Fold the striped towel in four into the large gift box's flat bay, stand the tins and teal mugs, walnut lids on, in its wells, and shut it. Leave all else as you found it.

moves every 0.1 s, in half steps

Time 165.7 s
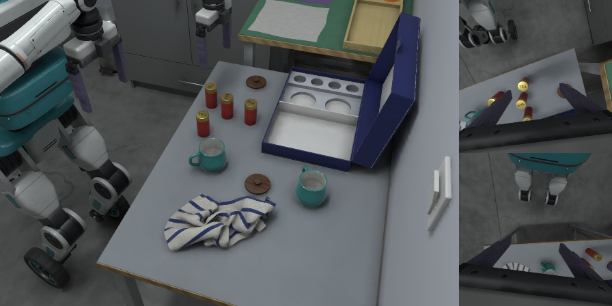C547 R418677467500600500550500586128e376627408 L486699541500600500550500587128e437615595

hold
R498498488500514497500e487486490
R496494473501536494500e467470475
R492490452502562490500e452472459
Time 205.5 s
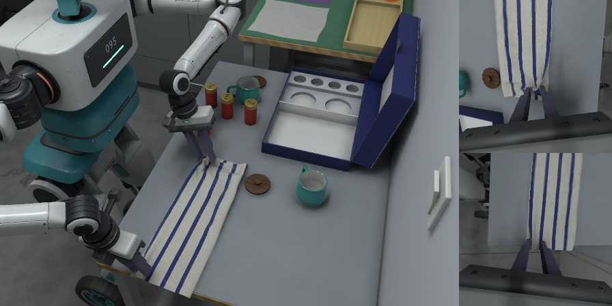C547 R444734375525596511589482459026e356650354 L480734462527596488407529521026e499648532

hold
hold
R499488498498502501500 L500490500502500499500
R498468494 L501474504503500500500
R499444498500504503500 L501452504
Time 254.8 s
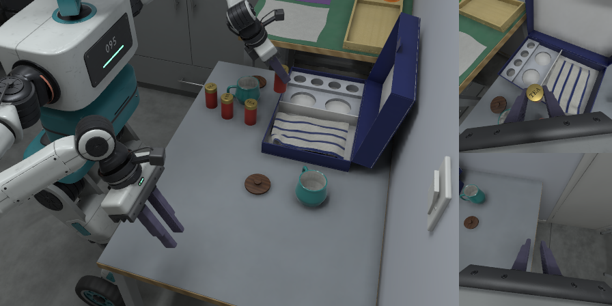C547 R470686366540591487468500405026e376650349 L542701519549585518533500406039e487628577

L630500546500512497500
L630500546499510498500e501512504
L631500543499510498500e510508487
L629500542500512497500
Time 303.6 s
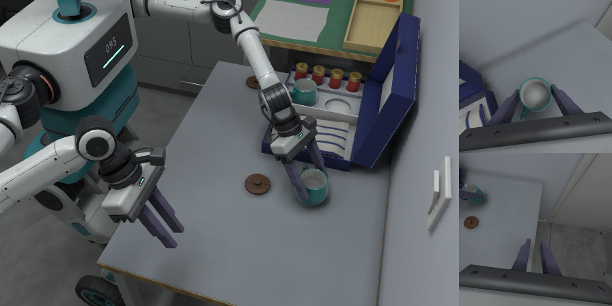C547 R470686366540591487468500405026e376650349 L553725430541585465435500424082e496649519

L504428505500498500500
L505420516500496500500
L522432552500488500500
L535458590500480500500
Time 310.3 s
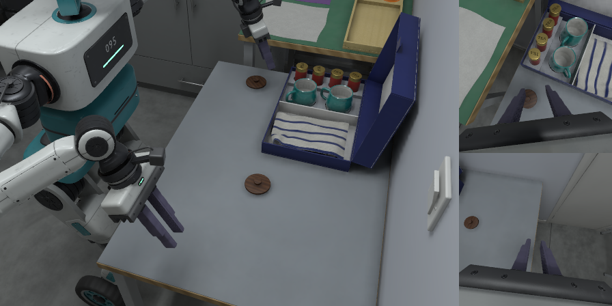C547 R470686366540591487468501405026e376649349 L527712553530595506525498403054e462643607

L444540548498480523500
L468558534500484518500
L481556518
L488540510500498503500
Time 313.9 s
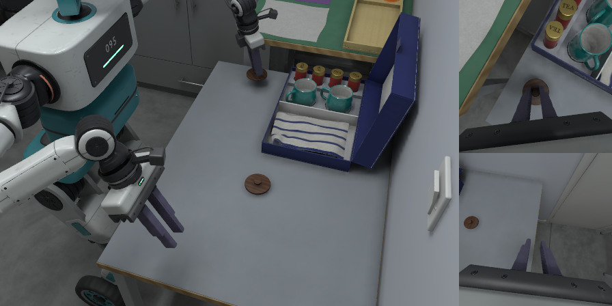C547 R470686366540591487468500405026e376649349 L522724559520598507533500406020e458647609

L530422473500508500500
L559438449500518500500e558458461
Re498496501 L584464429500524500500e583452438
L597486419502528499500
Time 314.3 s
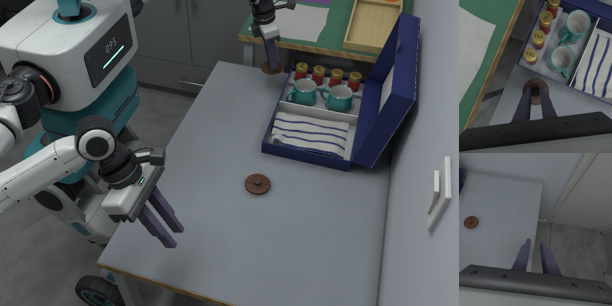C547 R470686366540591487468500405026e376650349 L536713547520598504520500402020e469640602

L595502417502530499500
L588502424500528497500
L567500440497520497500
L545502461497514497500
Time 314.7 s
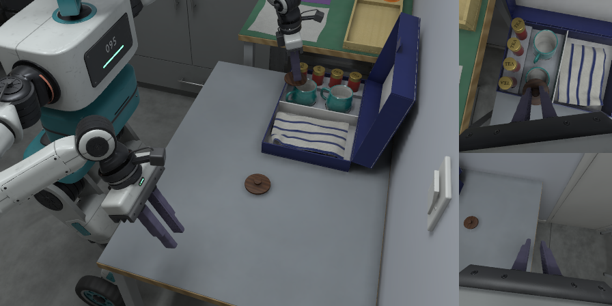C547 R470686366540591487468500405026e376649349 L552713532520598501502500400020e484636585

L522502482
L507500497
hold
hold
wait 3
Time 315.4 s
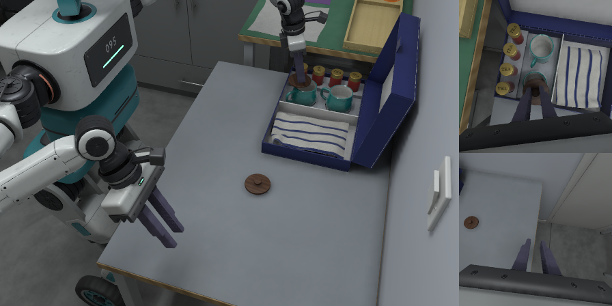C547 R470686366540591487468500405026e376649349 L554713531521598500500500400020e486637583

L511504501
L521508501501500502500
L526510500
L523508500
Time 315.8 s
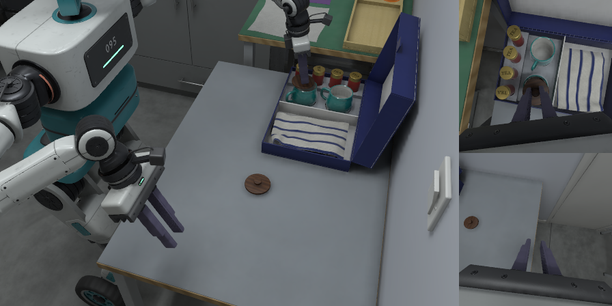C547 R470686366540591487468500405026e376649349 L558714531520598500500500400020e488637580

L513508500
L506508501
L501508502
L500508500
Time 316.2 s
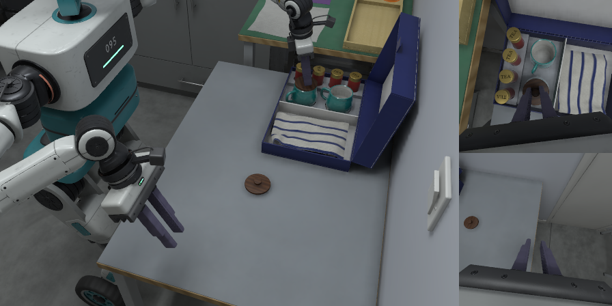C547 R470686366540591487468500405026e376649349 L560716531521598500500500400020e489638579

L498510501
L500510500
hold
hold
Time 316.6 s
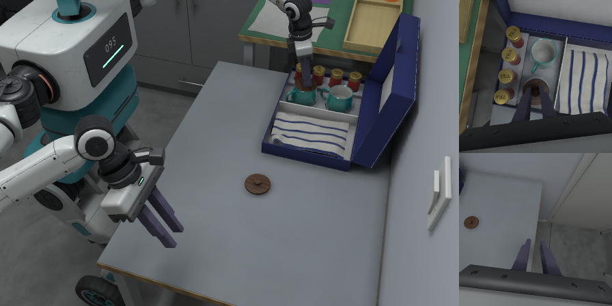C547 R470686366540591487468500405026e376649349 L560717531521598500500500400020e489639579

hold
L500500500
hold
hold
hold
L500502500500500500512
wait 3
L501502502
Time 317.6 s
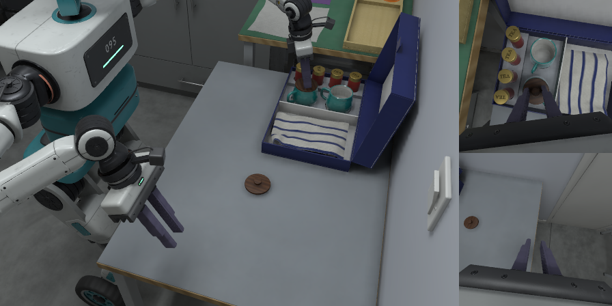C547 R470686366540591487468500405026e376649349 L559717531521598500500500400032e489639579

hold
L500494500
L497476500
L490466485500504500522
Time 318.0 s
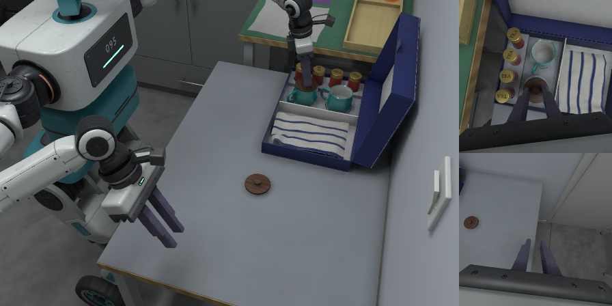C547 R470686366540591487468500405026e376649349 L559714531521598500500500400032e488638579

L474476449499512498500
L458496413499520496500
L447508394498524494500
L444516386498526494500e516494466
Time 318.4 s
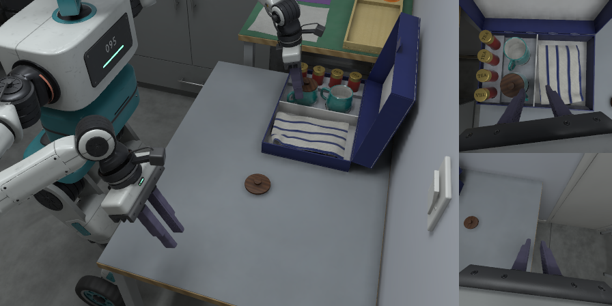C547 R470686366540591487468500405026e376649349 L550713512524597496485499401054e490637576

L444518383498526494500e520494455
L444518383498526494500e521498450
L444518383496526495500e521504444
L444518383495526494500e521502437
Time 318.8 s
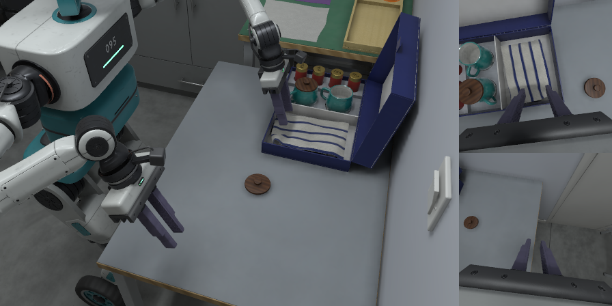C547 R470686366540591487468500405026e376649349 L537717486527596489465499406054e495636565

L444518383495526494500e519500428
L442518385498528494500
L442518385498528494500
L445516388495526494500
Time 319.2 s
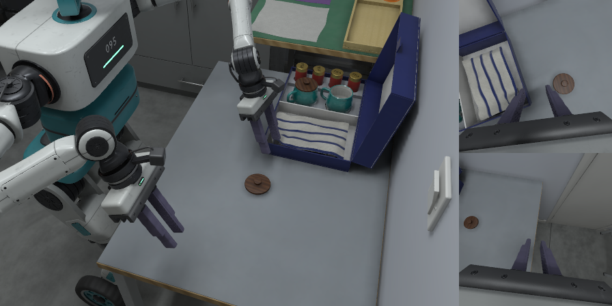C547 R470686366540591487468500405026e376649349 L525721461528594482447500415054e498637547

L448516395496522495500
L455514410496520495500
L467510434497516497500
L480506460497510497500
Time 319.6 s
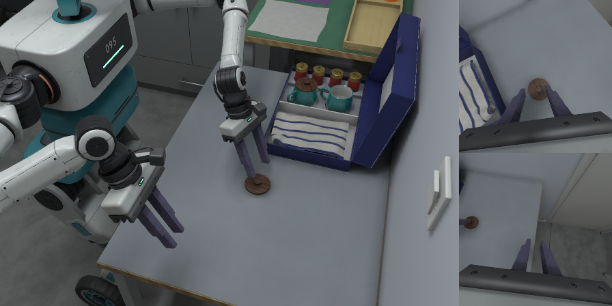C547 R470686366540591487468500405026e376649349 L516724444528593477436500423054e498640532

L492502481
hold
hold
hold
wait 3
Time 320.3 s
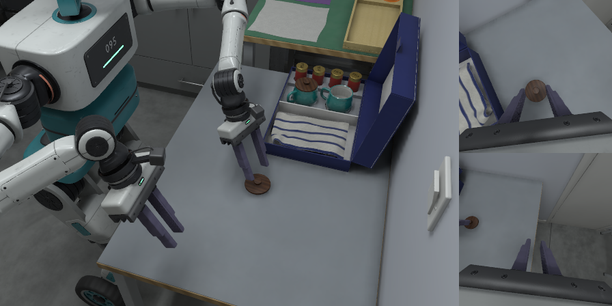C547 R470686366540591487468500405026e376649349 L515724442529593476435500424054e498640531

L502516499
L505532496e500510490
L506538498
L506536498
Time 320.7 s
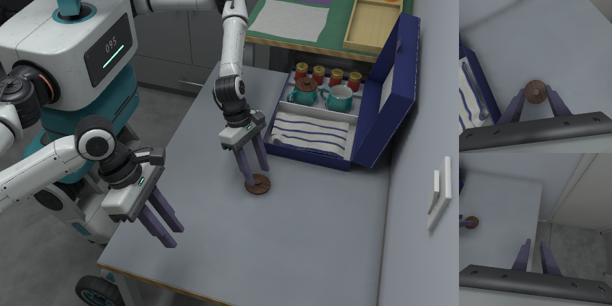C547 R470686366540591487468500405026e376649349 L516730442528593476435500424054e498643529

L503532497
L505524496
L503514497
hold
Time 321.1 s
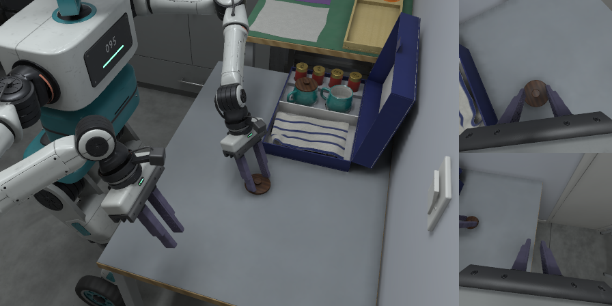C547 R470686366540591487468500405026e376649349 L517735441529593476435500424054e498646528

hold
L500504500501500502460
L500504500501500502460
L500504500500500500460
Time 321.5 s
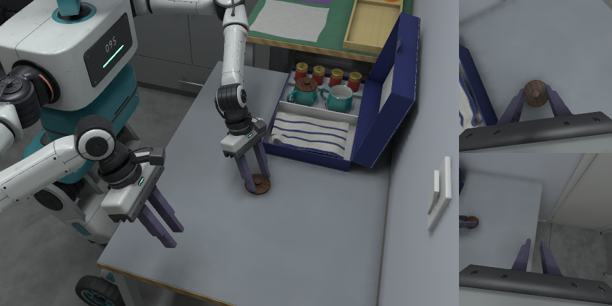C547 R470686366540591487468500405026e376649349 L517735441528593476435500424054e498646528

hold
hold
L498504501500500500468
hold
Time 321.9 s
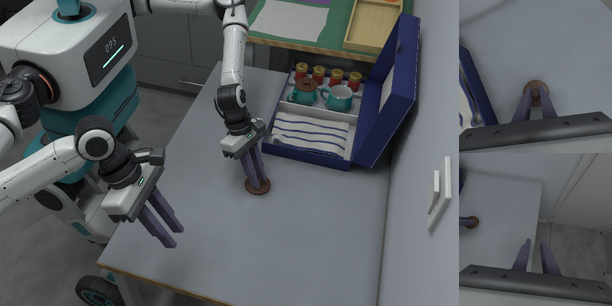C547 R470686366540591487468500405026e376649349 L517735441529593475435500424020e498646528

hold
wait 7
L500480503
L500456503
L503428500
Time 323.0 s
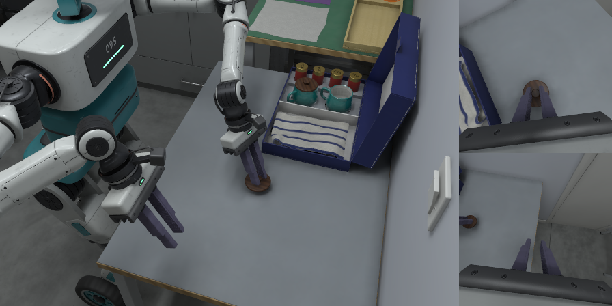C547 R470686366540591487468500405026e376649349 L517730441529593476435500424020e498644529

L508416507501498502500
L528422534501492502500
L549440563500488500500
L568466587500484500500e500478572
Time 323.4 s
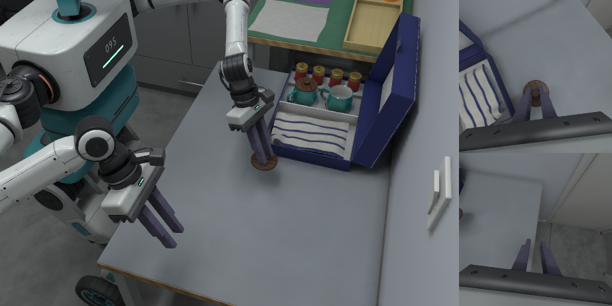C547 R470686366540591487468501405026e376649349 L523714448530593477439500421020e498636537

L582488601500482500500
L586500606502480499500
L585502608502480499500
L585500608502480499500
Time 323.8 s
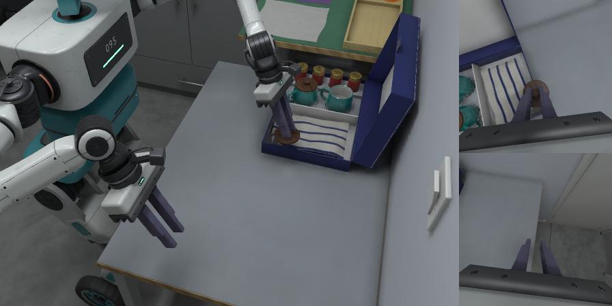C547 R470686366540591487468500405026e376649349 L541713471533593482451500413020e497636554

L585500608500480500500
L584500607500480500500e490504544
L584500607502480499500
L584498607502480499500
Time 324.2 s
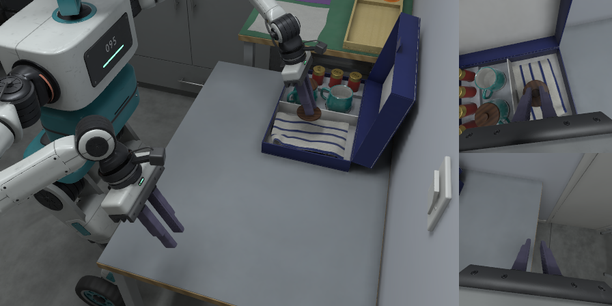C547 R470686366540591487468500405026e376649349 L559713495535593487465500406020e495637565

L583498608500480500500
L580498602502480499500
L572500591502482499500
L554500570502486499500
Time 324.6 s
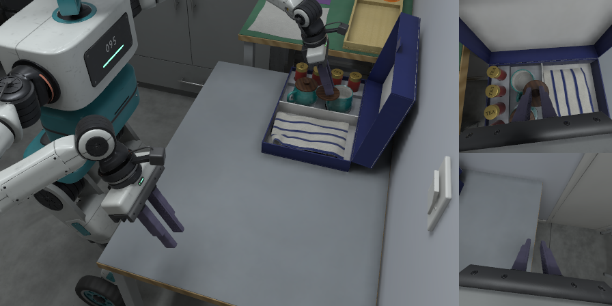C547 R470686366540591487468500405026e376649349 L577712517536593492479500402020e494640568

L535500546502490499500
L518498522
L507498505
hold
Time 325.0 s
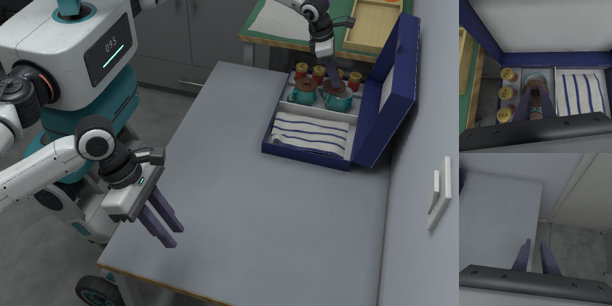C547 R470686366540591487468500405026e376649349 L581712523537593495483501401020e494641568

L500500500
hold
hold
hold
L513502497
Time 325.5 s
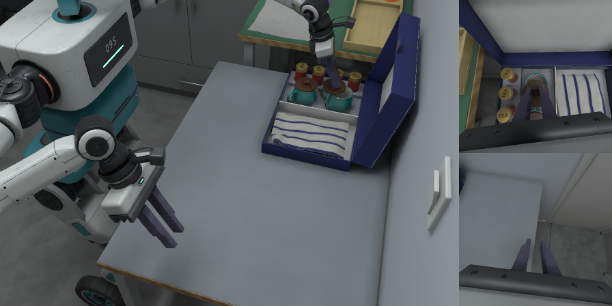C547 R470686366540591487468500405026e376649349 L582712523537593495483501401020e494641568

L525506493497502500500
L528508490
L526508494
L515508496
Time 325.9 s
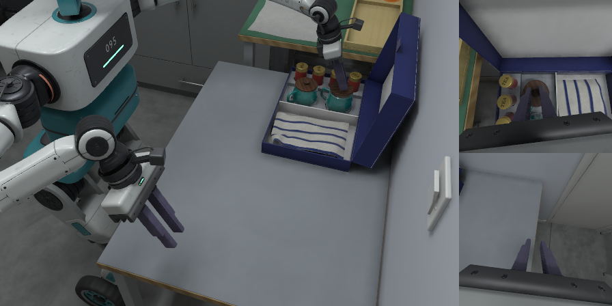C547 R470686366540591487468500405026e376649349 L587714522536593493482500402020e496644562

L504510499
L500508500
L500508500
L500508500
